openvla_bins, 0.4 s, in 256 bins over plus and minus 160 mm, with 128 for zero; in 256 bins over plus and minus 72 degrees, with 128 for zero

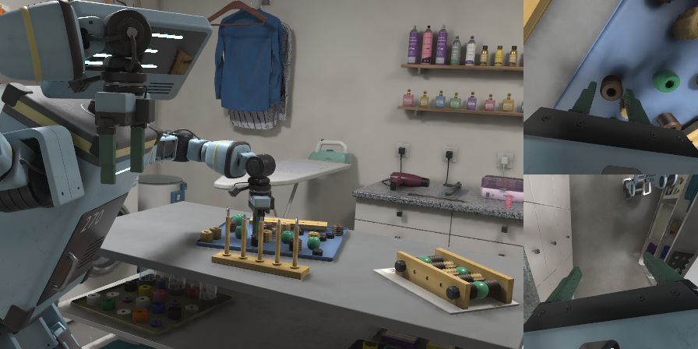R -217 -7 921, -4 99 15, 14 -15 98, 110. L -13 180 1795, -4 99 14, -19 -15 97, 50. Base. Camera 1338, 4 -99 -15

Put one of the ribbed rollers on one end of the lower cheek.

128 128 128 128 128 128 255 128 129 128 128 128 128 58 128 128 128
